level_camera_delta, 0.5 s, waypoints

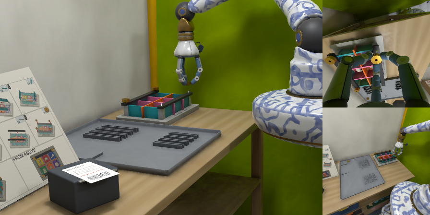R 82 375 1950, 0 100 -10, 37 -9 -92, 21, tips 0 -19 146, 17 9 147, -16 9 146. Base. Camera 1286, -1 24 97, 100 4 0

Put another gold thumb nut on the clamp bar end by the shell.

R504508502500500500485t500508496i489494494m511494495 B500500500
